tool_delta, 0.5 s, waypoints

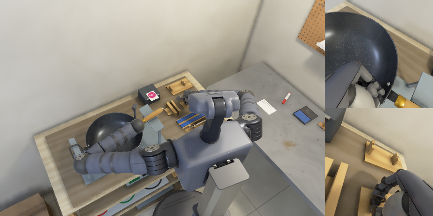R 194 1441 1196, -1 100 4, -18 -4 98, 16, tips 15 31 124, 24 62 126, 6 62 125, -10 40 61, -21 40 55. L -120 1287 886, 41 75 52, 90 -41 -12, 0, tips 21 -44 80, 17 -49 125, 6 -44 74, -10 -40 66, -22 -39 60. Base. Camera 1478, 1 78 62, 100 -2 0

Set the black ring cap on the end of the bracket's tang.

R500501480500500498485t502518494i498491497m500493497r500501497l500501497 L500499501t500500500i500501499m500500500r500500500l500500501 B500500500
